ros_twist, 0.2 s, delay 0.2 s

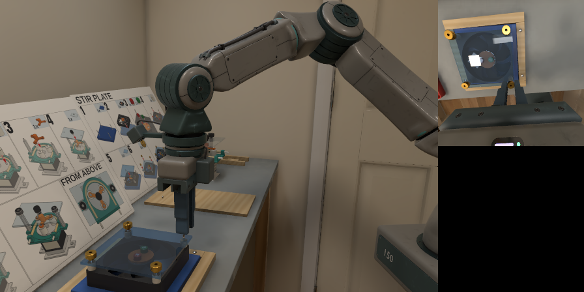R 607 36 85, 0 0 -100, -35 -94 0, 15. Base. Camera 609 585 341, -10 -97 -22, -100 10 2

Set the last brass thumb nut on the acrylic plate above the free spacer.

twist: {linear: {x: -0.001, y: -0.003, z: -0.012}, angular: {x: 0.02, y: 0.00, z: -1.01}}
gripper: {position: 0.000}
cmd_vel: {linear: {x: 0.000, y: 0.000}, angular: {z: 0.00}}
